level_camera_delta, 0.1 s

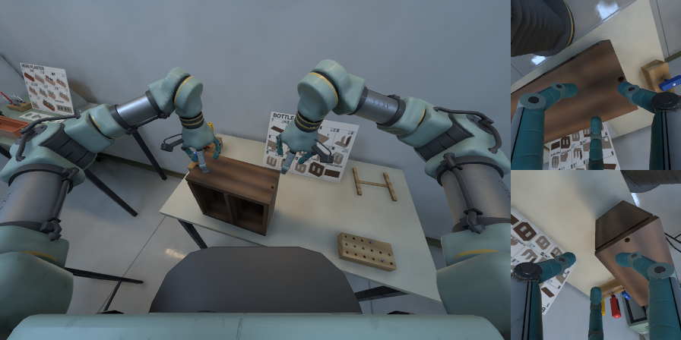R 103 375 365, -11 98 16, -99 -9 -9, 63, tips 0 -40 147, 34 20 147, -34 19 147. L -168 415 399, 0 100 0, -95 0 30, 62, tips 0 42 147, 32 -19 147, -33 -19 146. Base. Head 0 49. Camera 727, 0 76 66, 100 0 0

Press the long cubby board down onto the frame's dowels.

R455501490494494495501t500500500i501501500m499501500 L500500500500500500503t500498500i502498500m498499500 B500500500
